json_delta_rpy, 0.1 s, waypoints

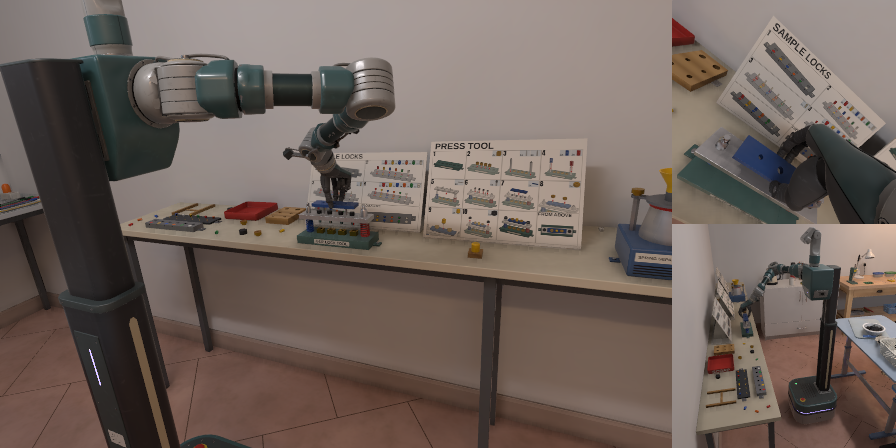R 540 -216 130, 5 0 -100, 100 -1 5, 32, tips 15 23 124, 23 70 125, 6 70 125, -10 42 56, -22 42 51. Base. Camera -548 -750 457, 85 42 -31, 42 -91 -8

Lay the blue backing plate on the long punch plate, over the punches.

{"arm": {"position": {"x": 0.3, "y": 0.1, "z": -4.7}, "grip": 0.19, "thumb": {"thumb_x": 3.2, "thumb_y": 32.5, "thumb_z": -11.7}, "index": {"index_x": -1.8, "index_y": -17.6, "index_z": -5.3}, "middle": {"middle_x": -0.5, "middle_y": -15.5, "middle_z": -5.9}, "ring": {"ring_x": -0.2, "ring_y": 0.2, "ring_z": -0.2}, "little": {"little_x": 0.9, "little_y": -0.8, "little_z": 1.5}}, "base": {"forward": 0.3, "left": 0.1, "turn_left": 0.0}}
